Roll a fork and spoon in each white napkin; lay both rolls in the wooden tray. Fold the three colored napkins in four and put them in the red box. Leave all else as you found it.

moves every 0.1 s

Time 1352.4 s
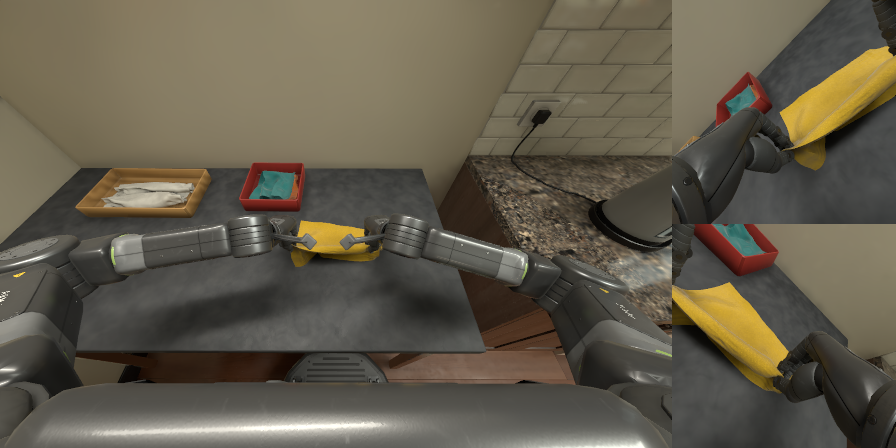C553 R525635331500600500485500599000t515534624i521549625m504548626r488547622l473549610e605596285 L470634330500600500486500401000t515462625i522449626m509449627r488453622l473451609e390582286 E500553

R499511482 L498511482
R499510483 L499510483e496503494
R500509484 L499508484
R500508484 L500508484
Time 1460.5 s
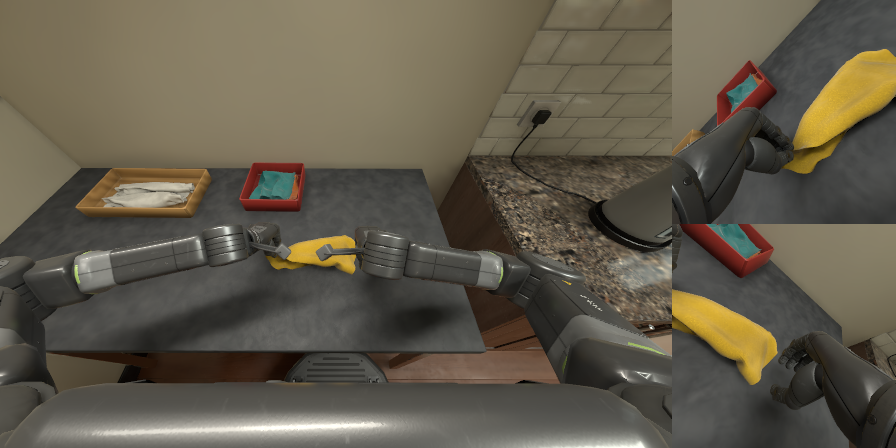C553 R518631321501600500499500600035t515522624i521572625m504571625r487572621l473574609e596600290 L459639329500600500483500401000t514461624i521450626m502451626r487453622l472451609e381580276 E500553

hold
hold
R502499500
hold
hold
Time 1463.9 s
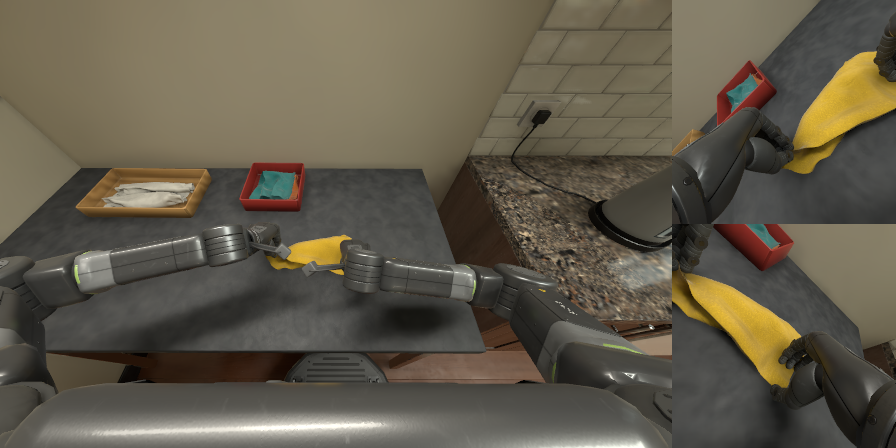C553 R510645321500600500496500600034t515522624i521571625m504571625r487572621l473574609e589606288 L459639329500600500483500401000t514461624i521450626m502451626r487453622l472451609e381580276 E500553

R501503499
hold
Rm500501501
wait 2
Ri500501501
R501502499
R501502499500500500500
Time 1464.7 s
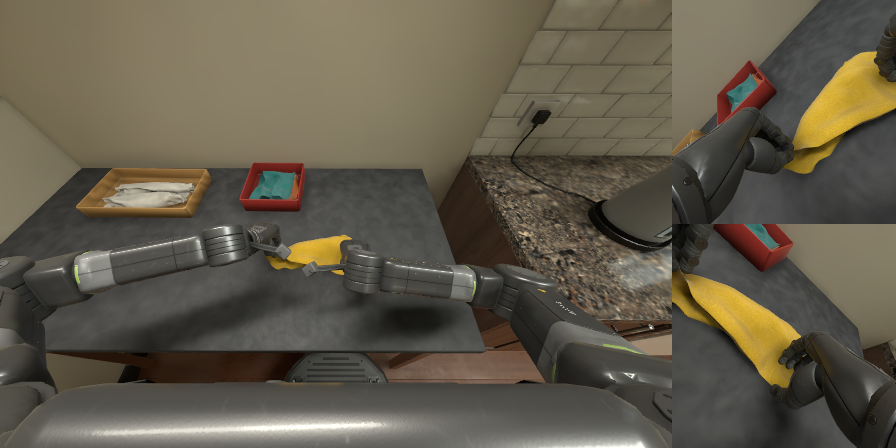C553 R510645321500600500496500600034t515522624i521571625m504571625r487572621l473574609e589606288 L459639330500600500483500401000t514461624i521450626m502451626r487453622l472451609e381580276 E500553

Rm500502501
hold
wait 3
Rt500503501i500495500m500497501r500497500l500497500
Rt500504500i500494499m500495500r500496500l500496500
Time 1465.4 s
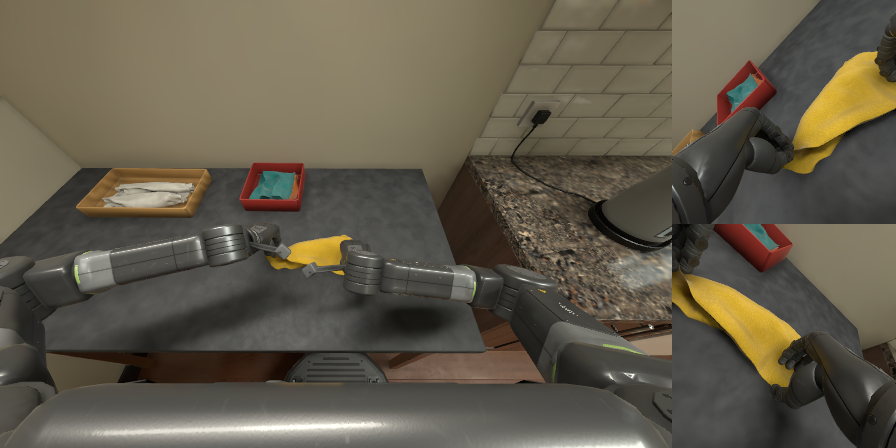C553 R510645321500600501496499600033t515523624i521570626m504571625r488572621l473573609e589607288 L459639330500600500483500401000t514461624i521450626m502451626r487453622l472451609e381580276 E500553

Rt500504500i500493500m500495500r500496500l500496500
Rt500505500i500494500m500495500r500496500l500495500
Ri500495500m500495500r500496500l500495500
Rt500504500i500494500m500495500r500496500l500495500
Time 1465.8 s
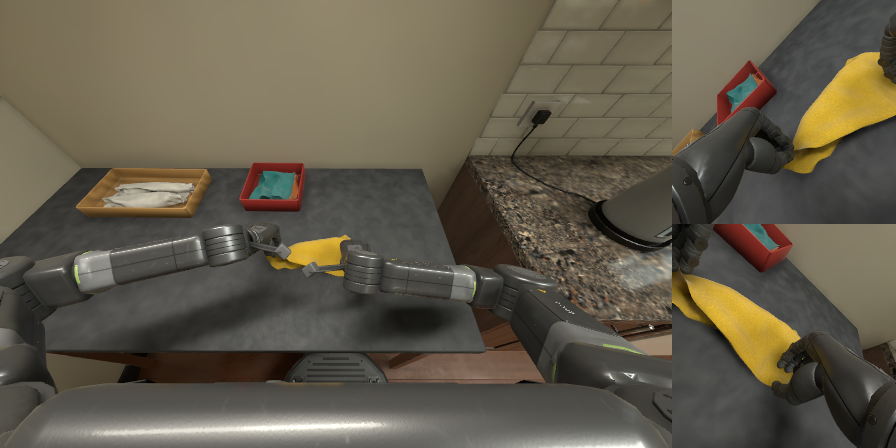C553 R510645321500600501496499600020t515528625i521563626m504563625r488565621l472566610e589607288 L459639329500600500483500401000t514461624i521450626m502451626r487453622l472451609e381580276 E500553

Rt500505500i500494500m500495500r500496500l500494500
Rt500505500i500494500m500495500r500496500l500494500
Rt500505500i500493499m500495500r500496500l500494500
R501502498t500506500i500493499m500495500r500496500l500494500
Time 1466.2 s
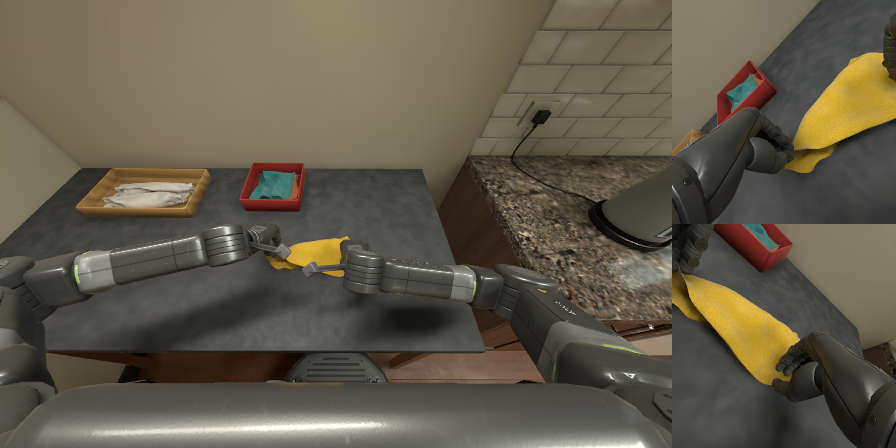C553 R510645321500600501496499600009t515532625i521556626m504557625r488560621l472558610e589607288 L459639329500600500483500401000t514461624i521450626m502451626r487453622l472451609e381580276 E500553

Rt500506500i500493500m500495500r500496500l500494500
Rt500507500i500495500m500495500r500496500l500494500
Rt499507500i500494499m500495500r500496500l500494500
Rt499508499i500495498m500495500r500496500
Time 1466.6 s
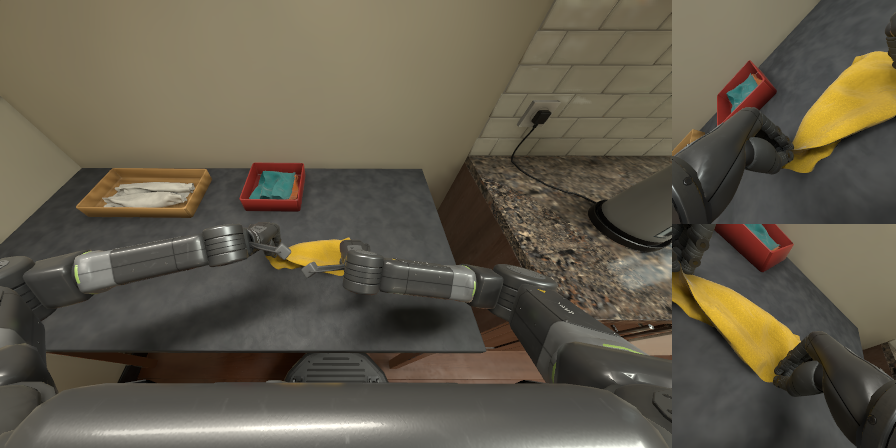C553 R509645321500600500496500600000t515538626i521550625m504551626r487555621l472551610e589607288 L459639330500600500483500401000t514461624i521450626m502451626r487453622l472451609e381580276 E500553

Rt500506498i500497499r500495500
Rt502518493i499492497m500496498r500492500
Rt504530486i498485493m501494496
Rt505536481i498480490m501492495
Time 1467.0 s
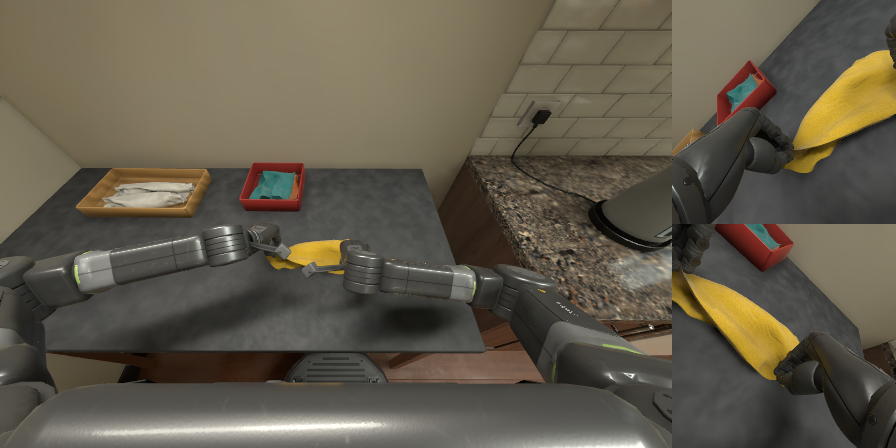C553 R510645321500600500496500600000t514544623i521549625m504548624r487548622l472550610e589607288 L459639329500600500483500401000t514461624i521450626m502451626r487453622l472451609e381580276 E500553

R501502500
Rt506530483
hold
R502502500
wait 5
R502503500
hold
hold
hold
R501499500t506527485i498481491m501494496r500501500
R501498500t504512493i499495498m500503499r499509501l499506500
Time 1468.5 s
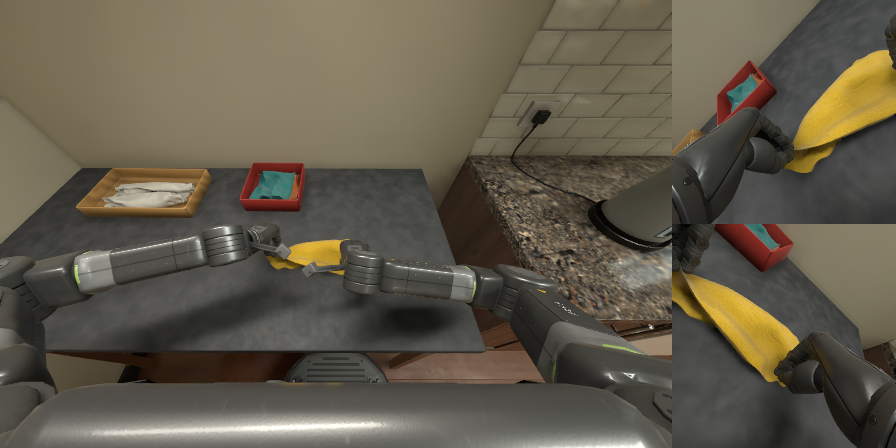C553 R510645321500600500496500600000t513547622i521550625m504549625r487547621l472549610e589607288 L459639330500600500483500401000t514461624i521450626m502451626r487453622l472451609e381580276 E500553

R501497500t502487501i500512501m499519503r499521502l498519501
R501495500t502474502i500521500m500521501r499522500l500524500 L501499500
R501493500t502475503m500515501r501514499l501517499
R501491500t500482501i500513499m500509499r501508499l502508499
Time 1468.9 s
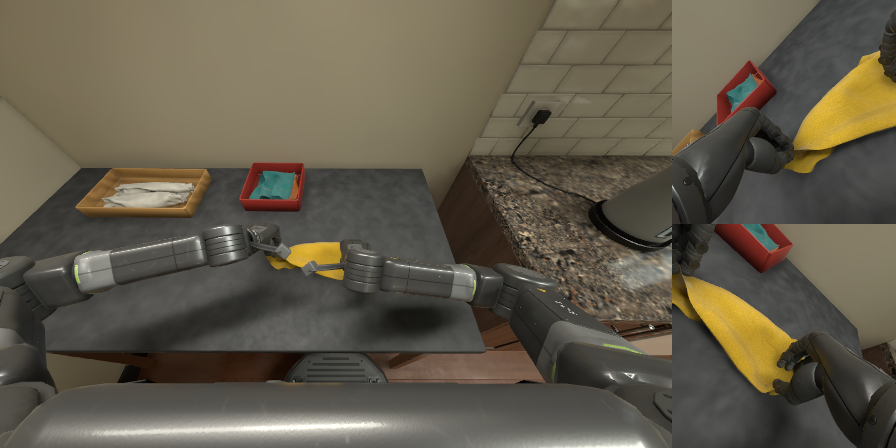C553 R510644321500600500496500600027t515527624i521568626m504569626r487569622l471572610e589606288 L459639329500600500483500401000t514461624i521450626m502451626r487453622l472451609e381580276 E500553

R501491500t500493500l501503499
R501491500t500498500
R501491500r500501500
R502491500
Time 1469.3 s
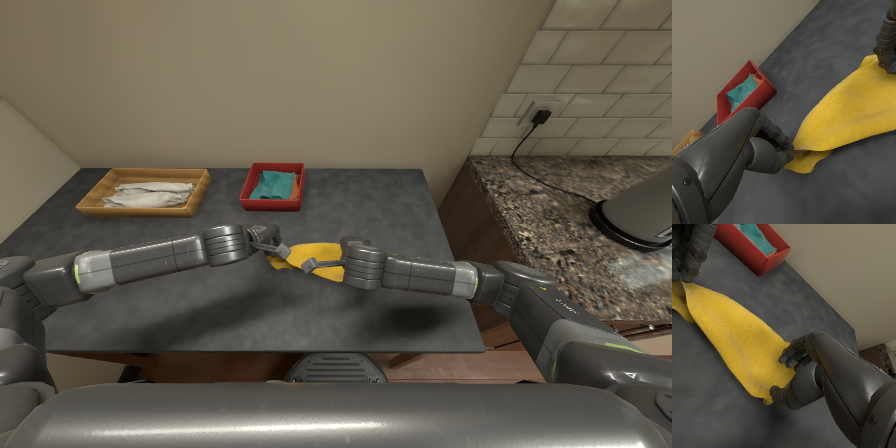C553 R510641321500600500496500600038t515520624i521573625m504573625r487573622l472575609e589606289 L459639330500600500483500401000t514461624i521450626m502451626r487453622l472451609e381580276 E500553

R502492500
R503493500
R502494500
R502495500
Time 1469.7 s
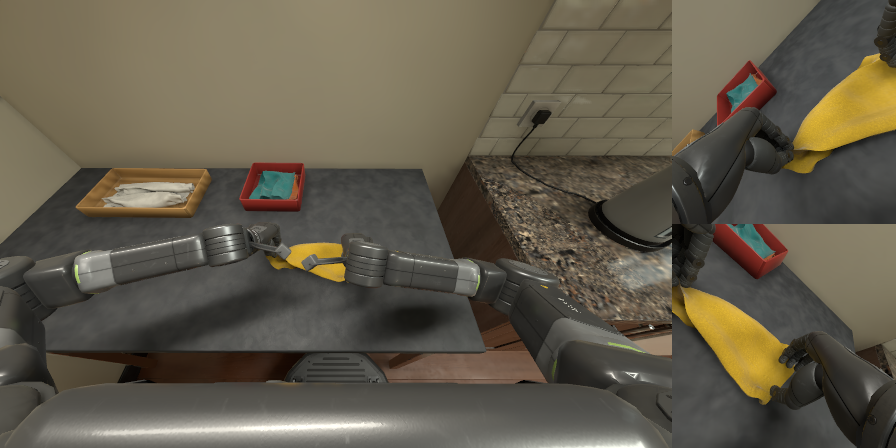C553 R510638321500600500496500600038t515520624i521573625m504573625r487573622l472575609e589605289 L459639330500600500483500401000t514461624i521450626m502451626r487453622l472451609e381580276 E500553

R502496499
hold
R501499499
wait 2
R498501496500498500500t500499500i500501500m500501500r500501500l500501500
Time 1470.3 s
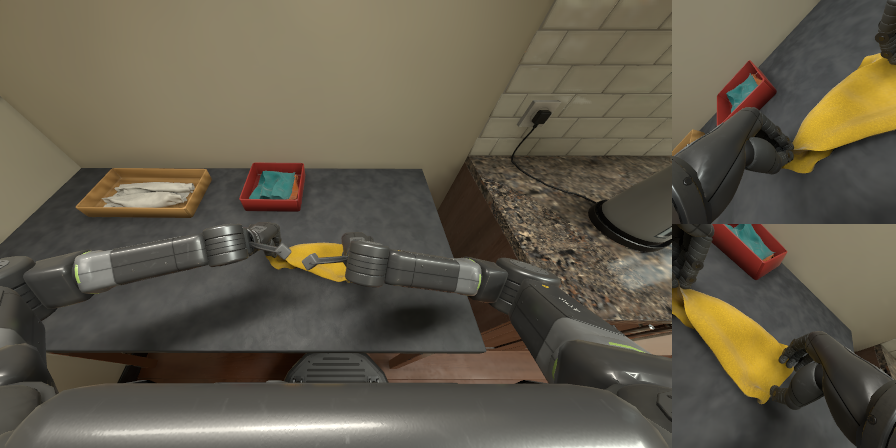C553 R511637321500600500496500600038t515520624i521573625m504573625r487573622l472575609e589605290 L459639329500600500483500401000t514461624i521450626m502451626r487453622l472451609e381580276 E500553

R495503492500496500500
R493503490501495500500l500501500
R493503490501495500500
R494504489501495500500
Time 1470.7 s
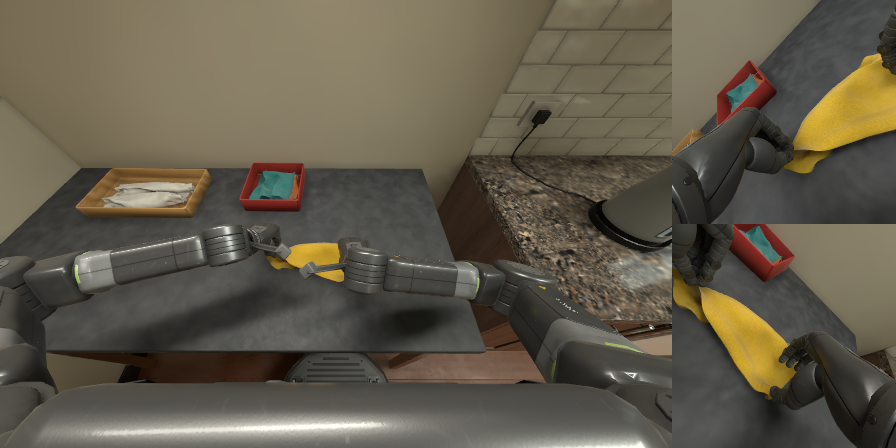C553 R509638318500600501491499600040t515520624i521574625m504574625r487574622l472576609e589605289 L459639329500600500483500401000t514461624i521450626m502451626r487453622l472451609e381580276 E500553

R494503490500495501500
R496502493
R499500497500498500500
hold
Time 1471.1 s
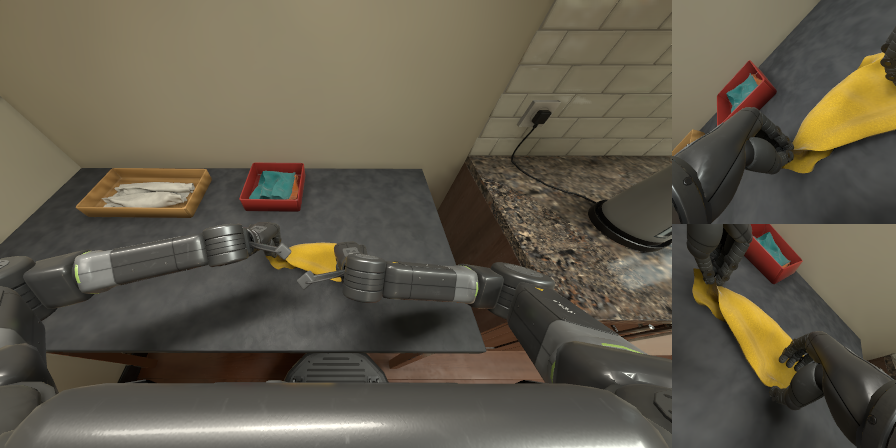C553 R506640315500600501486499599040t515520624i521574625m504574625r487574622l472576609e588606288 L459639330500600500483500401000t514461624i521450626m502451626r487453622l472451609e381580276 E500553

hold
hold
R501503499e501498501
R501506499
R501507500
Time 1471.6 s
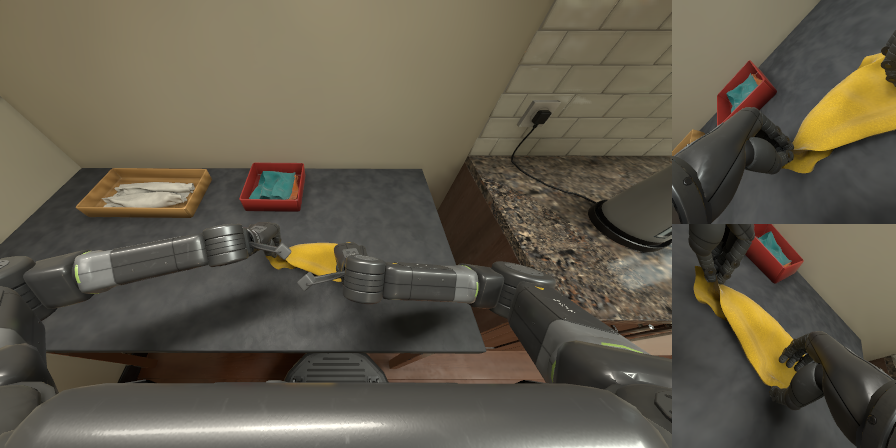C553 R506641315500600501485499599040t515520624i521574625m504574625r487574622l472576609e589606289 L459639330500600500483500401000t514461624i521450626m502451626r487453622l472451609e381580276 E500553

R501507500
R501508500
R501507499
R501504499
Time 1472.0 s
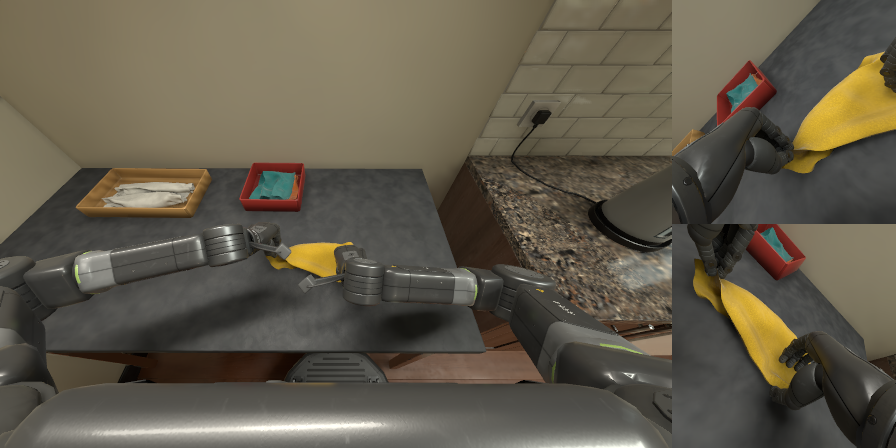C553 R506644315500600501485499599040t515520624i521574625m504574625r487574622l472576609e589607287 L459639330500600500483500401000t514461624i521450626m502451626r487453622l472451609e381580276 E500553

hold
R501500500
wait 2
R501500499
R501501499
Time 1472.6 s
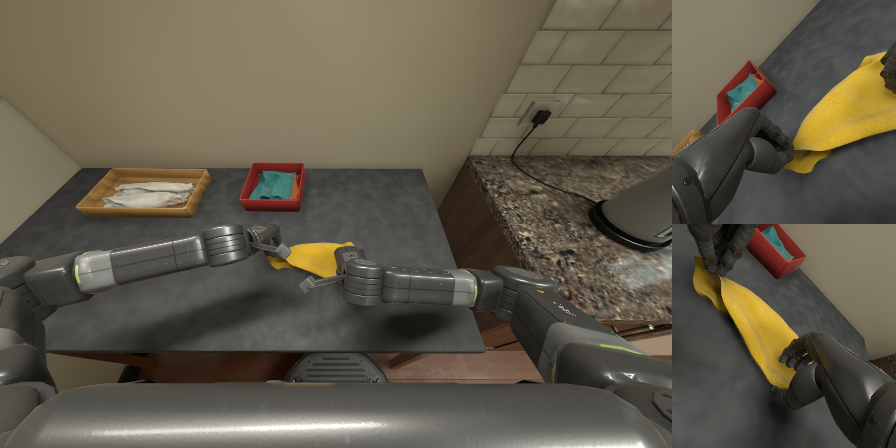C553 R507645315500600501485499599040t515520624i521574625m504574625r487574622l472576609e589607287 L459639330500600500483500401000t514461624i521450626m502451626r487453622l472451609e381580276 E500553

R501503499
R501504500
R500504500
R501505500
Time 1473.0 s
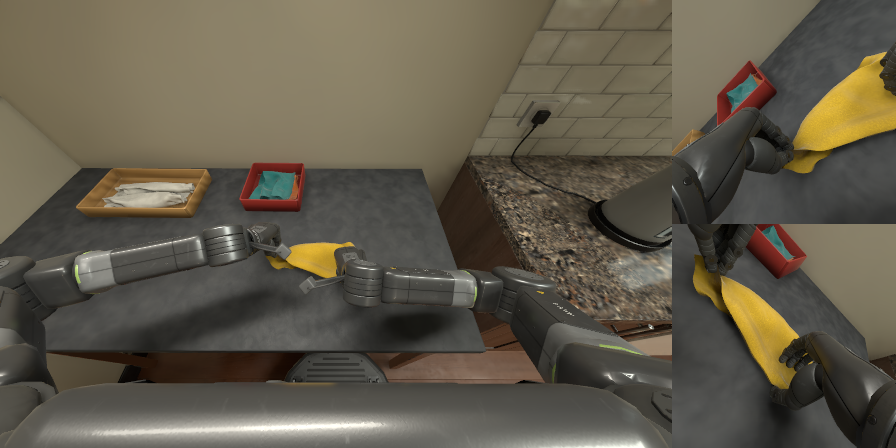C553 R506646315500600502485498599040t514519624i521574625m504574625r487574622l472576609e589607287 L459639330500600500483500401000t514461624i521450626m502451626r487453622l472451609e381580276 E500553

R501504500
hold
Rt501501500
R501503499
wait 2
Rt501503500i500498500m500498500r500497500l500496500
Rt501505500i500496500m500495500r500495500l500494500
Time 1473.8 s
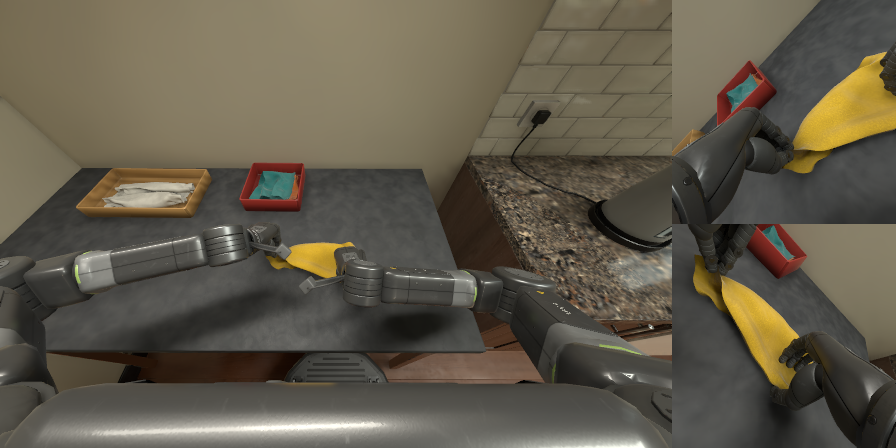C553 R506646315500600501485499599039t514519624i521573625m504573625r487573622l472574609e589607287 L459639330500600500483500401000t514461624i521450626m502451626r487453622l472451609e381580276 E500553

Rr500495500l500494500
Ri500496500m500495500r500495500l500495500
Rt501505500i500496500m500495500r500495500l500495500
Ri500496500r500495500l501495500
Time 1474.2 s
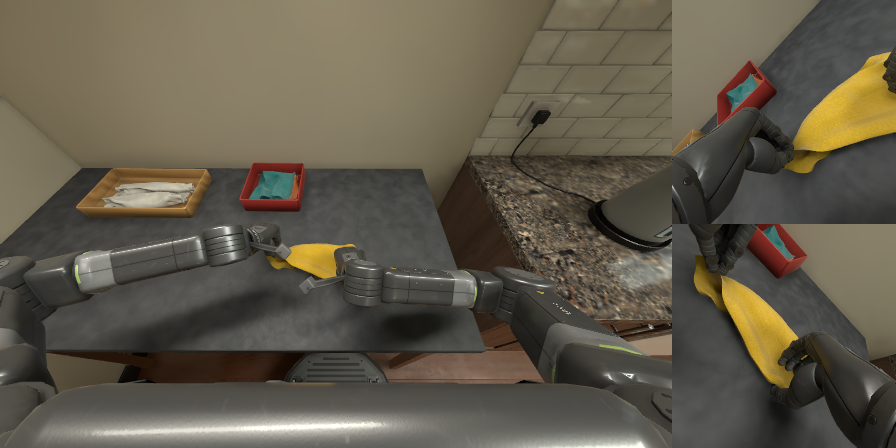C553 R506646315500600501485499599032t514520625i521568625m504567625r487566622l472567609e589607287 L459639330500600500483500401000t514461624i521450626m502451626r487453622l472451609e381580276 E500553

Rt501506500i500496500m500495500r500495500l501495500
Rt501507500i500496500m500495500r500495500l500495500
Ri500496500m500495500r500495500l500496500
Rt501508499i500496500m500495500r500494500l500496500
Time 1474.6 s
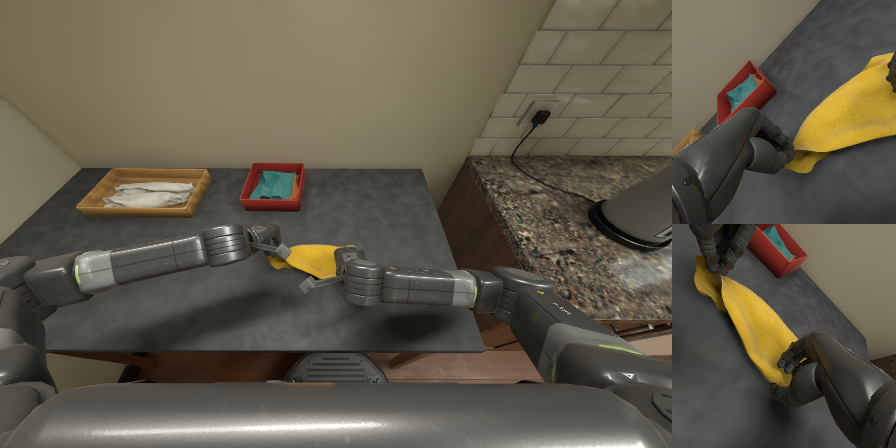C553 R506645315500600501485499599024t514523625i521563625m504561625r487559622l472561609e589607287 L459639330500600500483500401000t514461624i521450626m502451626r487453622l472451609e381580276 E500553

R501503501t501509499i500496500m500495500r500494500l500496500
Ri500495500m500495500r500494500l500496500
Rt500507500i500495500m500495500r500494500l500495500
Rt500506500i500495500m500495500r500494500l500495500
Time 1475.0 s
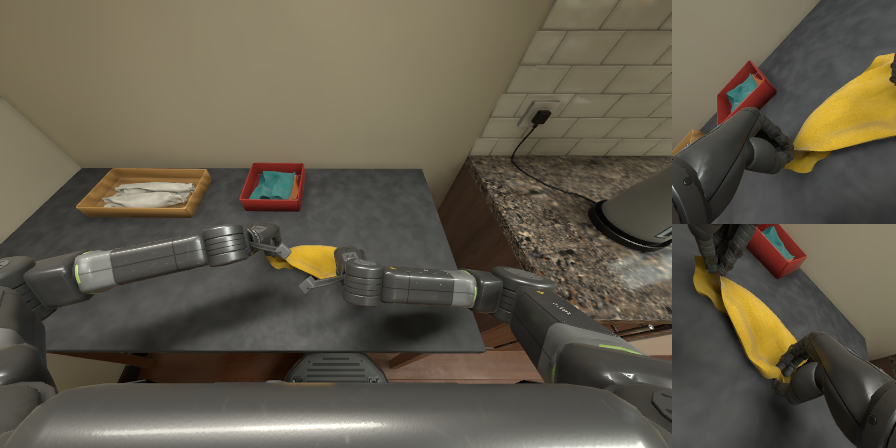C553 R506645315500600501485499599012t515530625i521557625m504555625r487552622l472555609e589607287 L459639330500600500483500401000t514461624i521450626m502451626r487453622l472451609e381580276 E500553

Rt500506500i500495500m500495500r500494500l500495500
Rt500507500i500495500m500495500l500495500
R502504500t500508500i500495500m500495500
Rt500509499i500494499m500495500
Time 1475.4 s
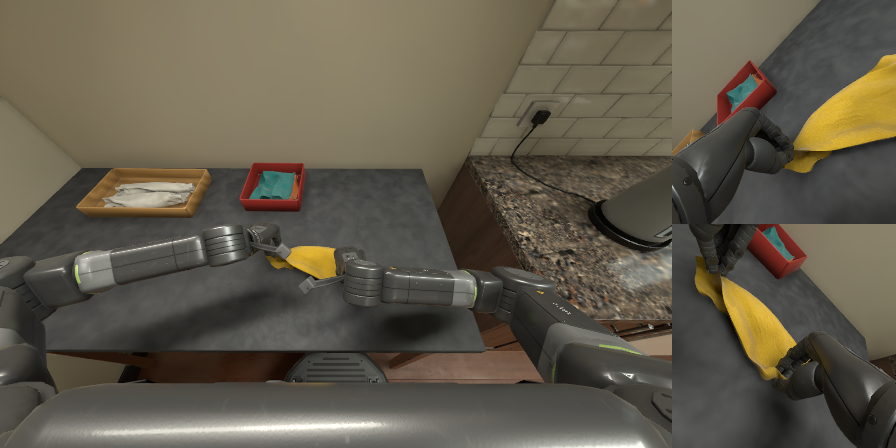C553 R506645315500600501485499599005t515532626i521553626m504550626r487547622l472550609e589607287 L459639330500600500483500401000t514461624i521450626m502451626r487453622l472451609e381580276 E500553

R502504501t500511499i500494499
R502503501t500512499
Rt501514496i499495498m501497498
Rt503529489i498488495m501493496
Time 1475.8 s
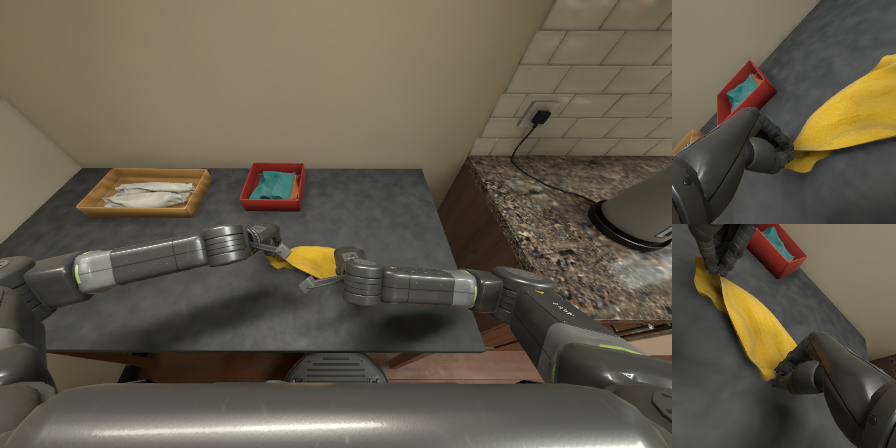C553 R506645315500600501485499599000t514534627i521549625m504549626r487547622l472549609e589607287 L459639330500600500483500401000t514461624i521450626m502451626r487453622l472451609e381580276 E500553

Rt505540481i497481491m501489494
Rt506544478i498481490m501488493
hold
hold
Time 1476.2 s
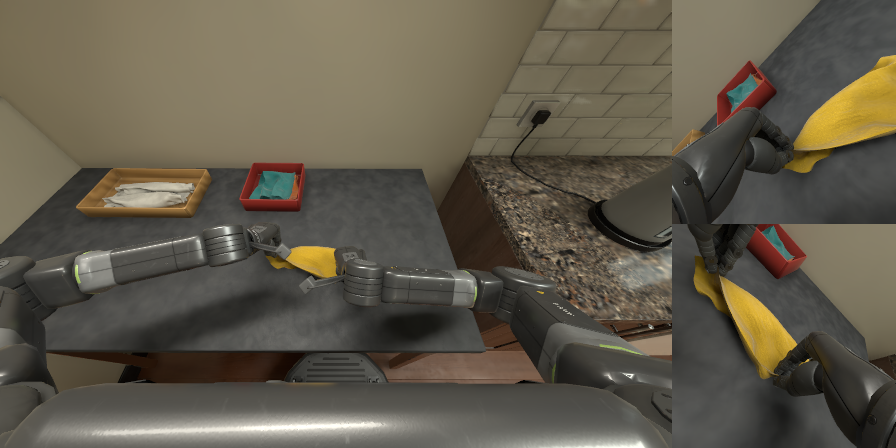C553 R506645315500600501485499599000t515535626i521549625m506549626r487547622l472549609e589607287 L459639330500600500483500401000t514461624i521450626m502451626r487453622l472451609e381580276 E500553

Ri497480490
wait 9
R502497501 L501496500
R503491502499500500500 L501493500
R503485503 L501491501
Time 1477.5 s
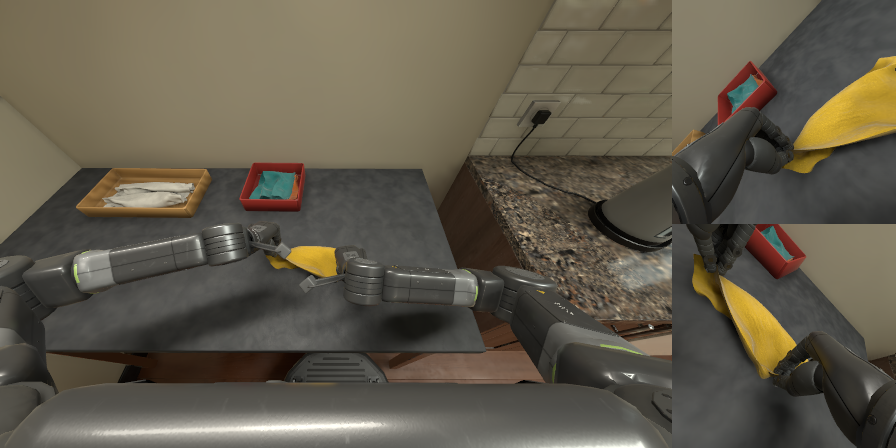C553 R507645316500600501485499599000t515535626i522549625m506550626r487547622l472549609e590607287 L459638330501600500483500401000t514461624i521450626m502451626r487453622l472451609e381580276 E500553

R503482503499500500500 L501490500
R504481503 L501489500
R504480504 L501487500
R505479506 L502485501
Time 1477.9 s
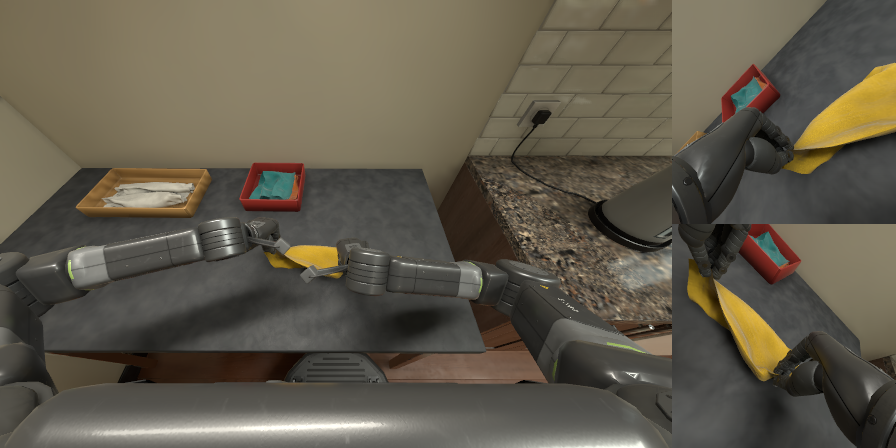C553 R508637317500600500485500599000t515536626i522549625m506550626r487547622l472549609e590604289 L459634330500600500483500401000t514461624i521450626m502451626r487453622l472451609e381578276 E500553

R506477508 L502483502
R507476509e504487510 L503481503
R507475510 L504479504
R507474512500499500500 L505477505500499500500
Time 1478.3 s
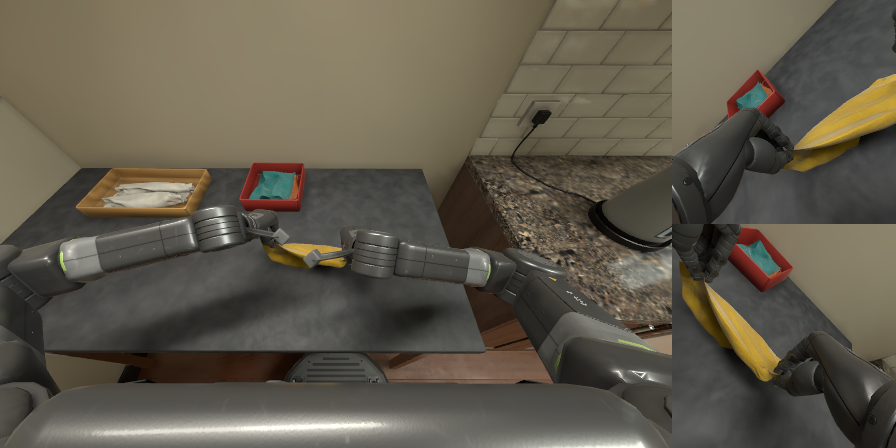C553 R510629320500600500485500599000t515536626i522549625m506550626r487547622l472549609e591600293 L460628331501600500483500401000t514461624i521450626m502451626r487453622l472451609e381576278 E500553

R507474513 L505476506
R508474515 L505476506
R508475517 L505477508
R508477518 L505479509
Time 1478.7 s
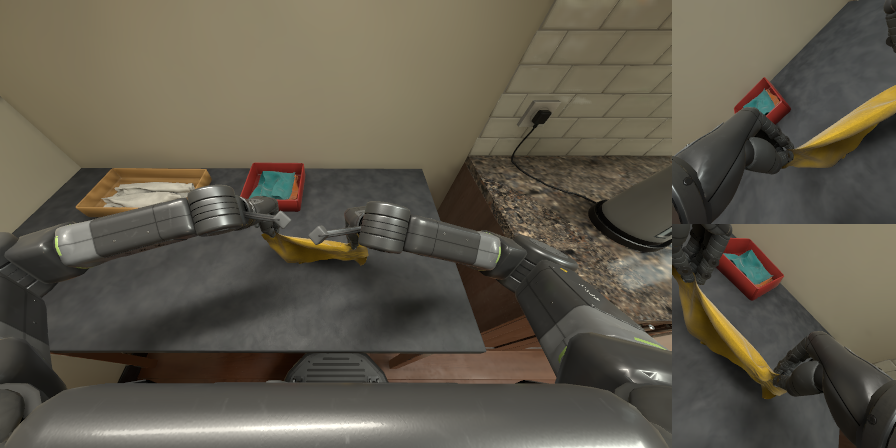C553 R513618327500600500484500599000t515536626i522549625m506550626r487547622l472549609e592595296 L461618334501600500484500401000t514461624i521450626m502451626r487453622l472451609e383573282 E500553

R508480518500499500500 L505481509
R507483519 L504483510e506492510
R507484520 L504485512e507490511
R506486520 L504486514e508493511
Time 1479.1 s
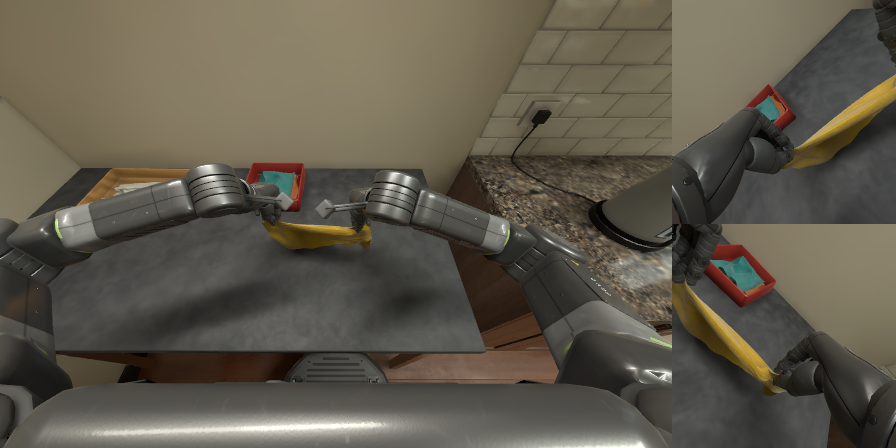C553 R515611334500600500483500599000t515536626i522549625m506550626r487547622l472549609e593590299 L463611338500600500484500401000t514461624i521450626m502451626r487453622l472451609e385570286 E500553

R506487521 L504488515500499500500e507495510
R505489521 L504489517
R505489521 L504489517
R504491520 L503491517
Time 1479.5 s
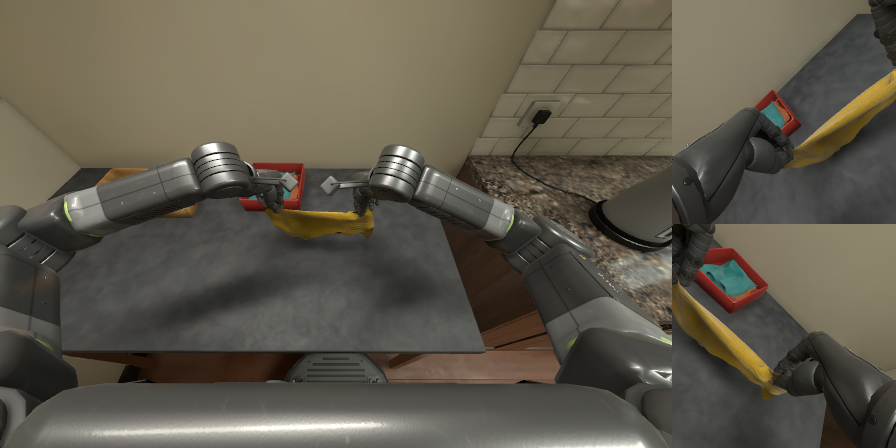C553 R517607343500600500483500599000t515536626i522549625m507550626r487547622l472549609e593586300 L464607345500600499485500401000t514461624i521450626m502451626r487453622l472451609e388569290 E500553

R504492520e500491505 L503492516
R504493519e500491505 L503492517
R504494518 L503493516
R504495518 L503494515
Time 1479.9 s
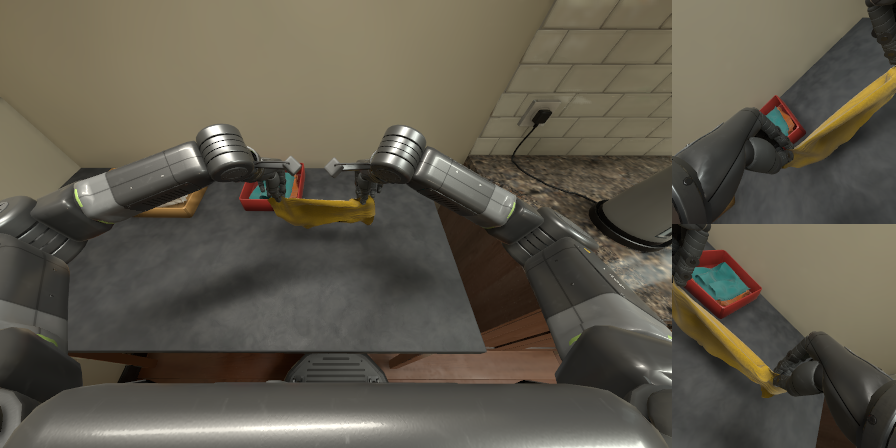C553 R518604350500600500484500599000t515536626i522549625m507550626r487547622l472549609e593583302 L465605351500600500485500401000t514461624i521450626m502451626r487453622l472451609e391568293 E500553

R503496517 L503495514
R502497510 L502497509
hold
R501499499
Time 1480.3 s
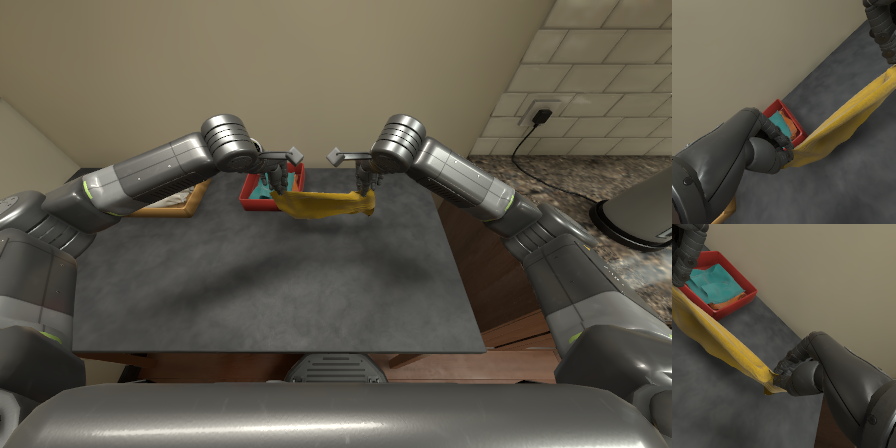C553 R519603356500600500483500599000t515536626i522549625m507550626r487547622l472549609e592582303 L466604356500600499485500401000t514461624i521450626m502451626r487453622l472451609e393567294 E500553

hold
hold
hold
hold
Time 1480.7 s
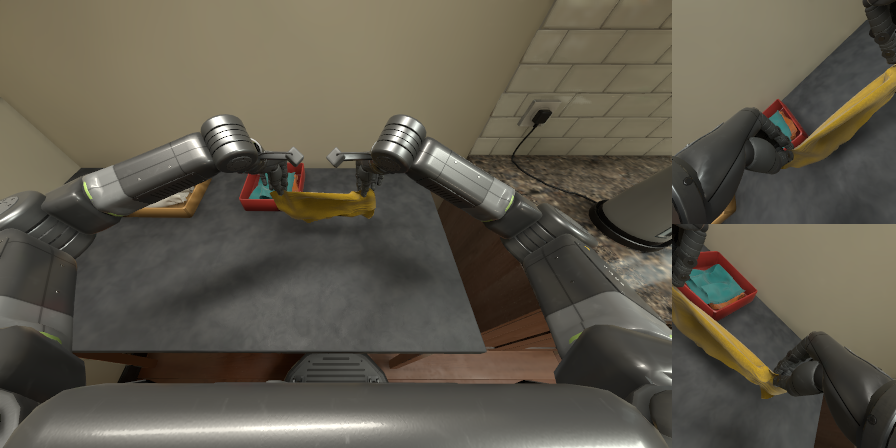C553 R519603356500600500484500599000t515536626i522549625m507550626r487547622l472549609e592582303 L466604356500600500485500401000t514461624i521450626m502451626r487453622l472451609e393567295 E500553

hold
L501498498
hold
hold
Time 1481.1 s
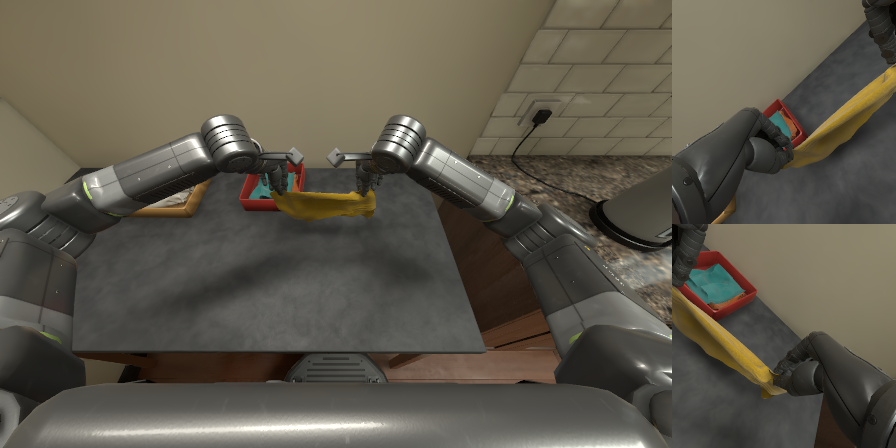C553 R519603356500600500484500599000t515536626i522549625m507550626r487547622l472549609e592582303 L466603356500600500485500401000t514461624i521450626m502451626r487453622l472451609e393567295 E500553

L500499499
hold
hold
hold
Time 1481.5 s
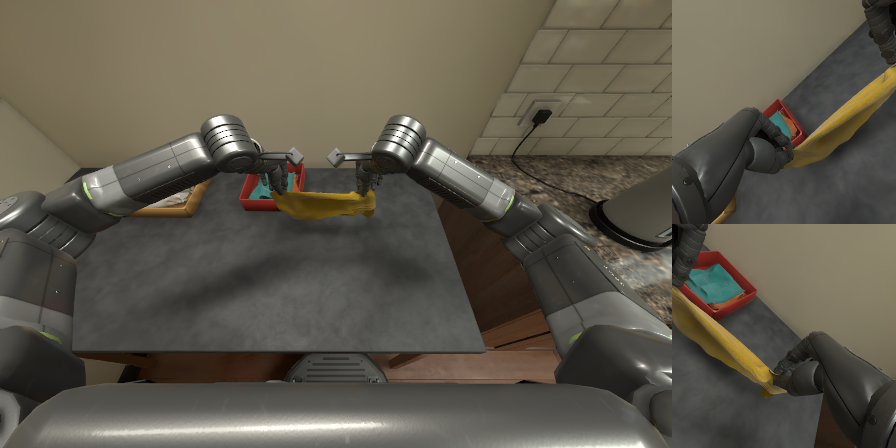C553 R519603356500600500484500599000t515536626i522549625m507550626r487547622l472549609e592582303 L466603356500600500485500401000t514461624i521450626m502451626r487453622l472451609e393567295 E500553

hold
hold
hold
R501504502 L500504502
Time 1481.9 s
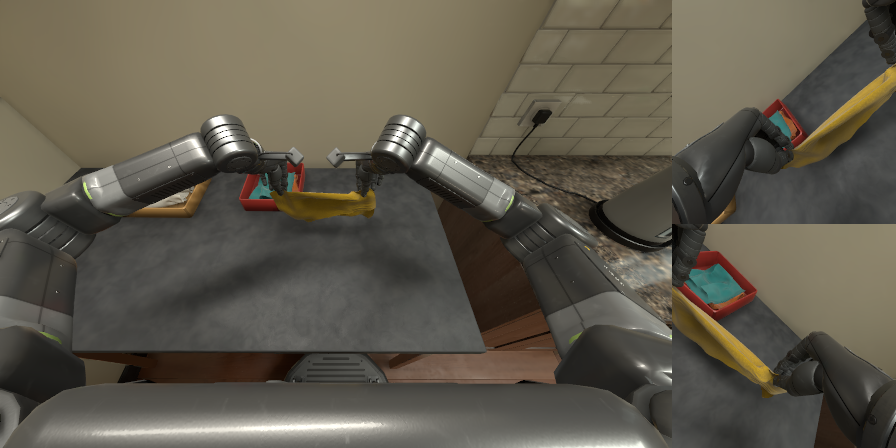C553 R519603356500600500484500599000t515536626i522549625m507550626r487547622l472549609e592582303 L466603356500600500485500401000t514461624i521450626m502451626r487453622l472451609e393567295 E500553

R501509505 L500509505
R501513506 L500513506
R500513505 L500513505
R500514504 L500513503
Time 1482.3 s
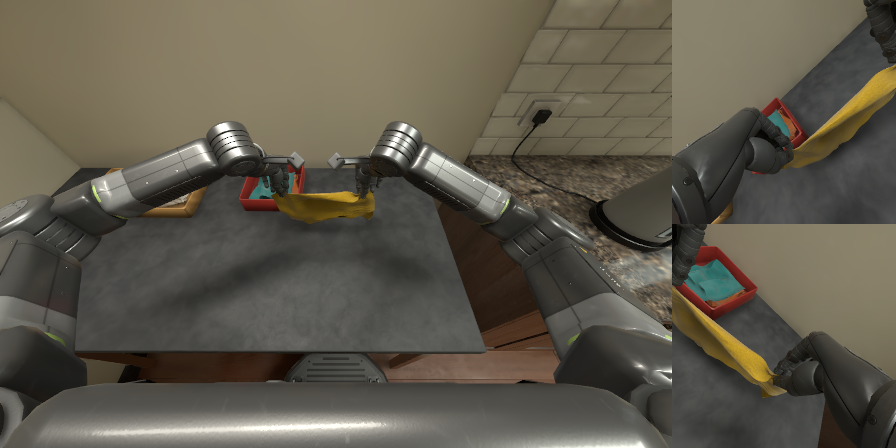C553 R519607358500600500484500599000t515536626i522549625m507550626r487547622l472549609e592584302 L466607358500600500485500401000t514461624i521450626m502451626r487453622l472451609e393569295 E500553

R500513502 L500513502
R501513501 L500513501
R501513501 L501513501
R501514500 L501514500
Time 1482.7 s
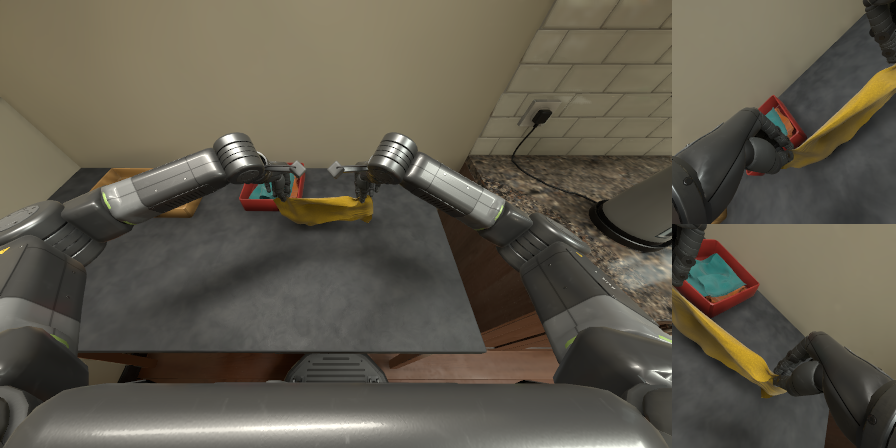C553 R519614359500600500484500599000t515536626i522549625m507550626r487547622l472549609e592587301 L466614359500600500485500401000t514461624i521450626m502451626r487453622l472451609e394572294 E500553

R500514499 L500514499
R500514496 L500514496
R501514492 L500514492e497503496
R501513487 L500513487
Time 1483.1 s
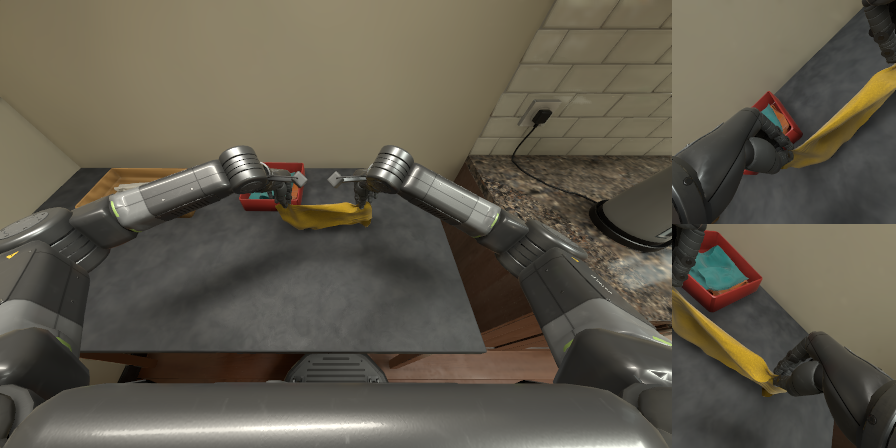C553 R519620358500600500484500599000t515536626i522549625m507550626r487547622l472549609e592589299 L466620358500600500485500401000t514461624i521450626m502451626r487453622l472451609e393575293 E500553

R501513482 L500512483
R500513479 L500513479
R500514478 L500513478
R500513479e507506492 L501513478
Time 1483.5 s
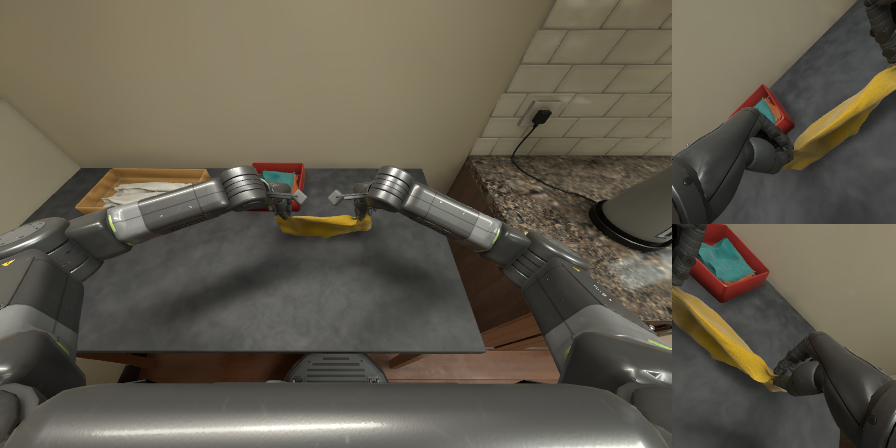C553 R519625351500600500483500599000t515536626i522549625m507550626r487547622l472549609e595593295 L466625351500600500485500401000t514461624i521450626m502451626r487453622l472451609e391577290 E500553

R501514480 L501514480
R501514481 L500514481
R501514481 L500514482
R500513482 L500514481
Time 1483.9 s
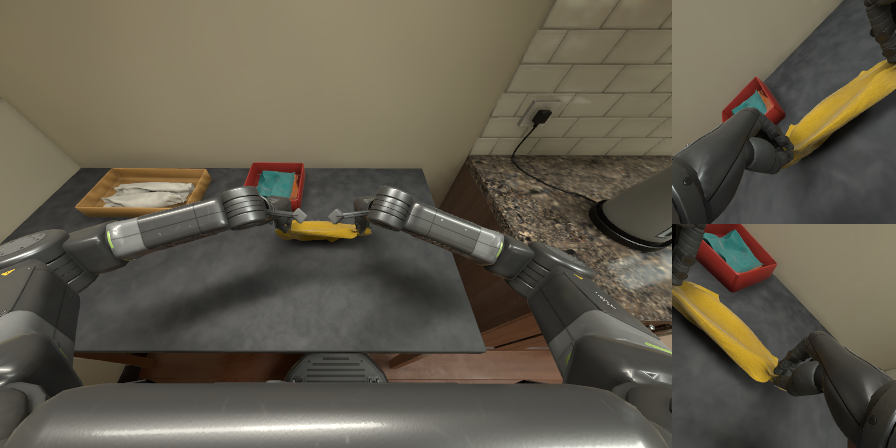C553 R519631344500600500484500599000t515536626i522549625m507550626r487547622l472549609e597596292 L466631344500600500485500401000t514461624i521450626m502451626r487453622l472451609e389580286 E500553

R500513482 L501513482
R500512483 L500512482
R501511483 L500511483
R501510483 L500510483
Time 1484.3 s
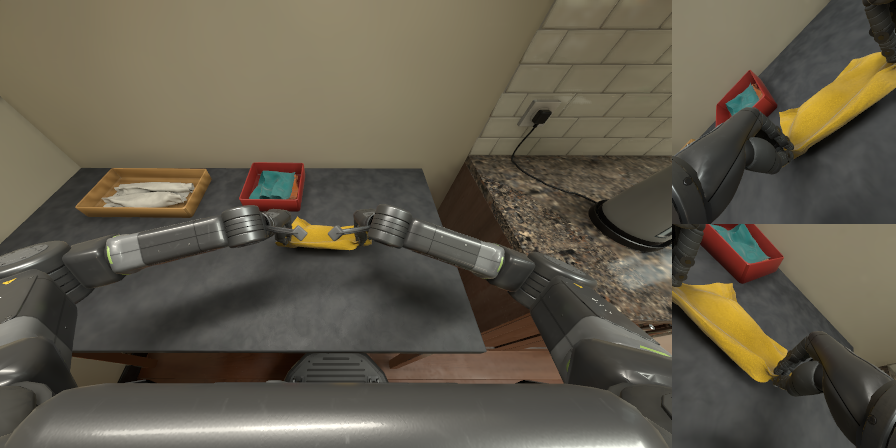C553 R519636337500600500484500599000t515536626i522549625m507550626r487547622l472549609e598599288 L466636337501600500485500401000t514461624i521450626m502451626r487453622l472451609e388583283 E500553

R501509483 L501508483
R500507483 L501507484
R500506484 L500506484e497501495
R501506485 L500506485
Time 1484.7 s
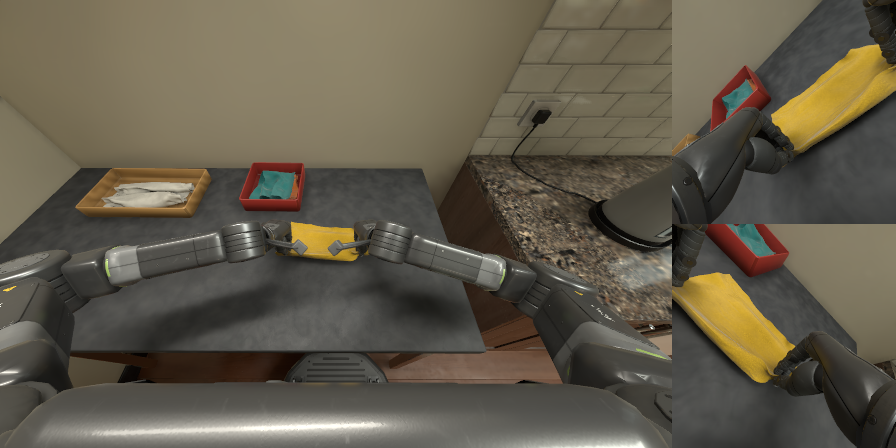C553 R519640331500600500484500599000t515536626i522549625m507550626r487547622l472549609e599602285 L466640331501600500485500401000t514461624i521450626m502451626r487453622l472451609e387585281 E500553

R501505486 L500505486
R500505486 L500505486
R500504487 L500504486
R500504487e502501496 L500504487
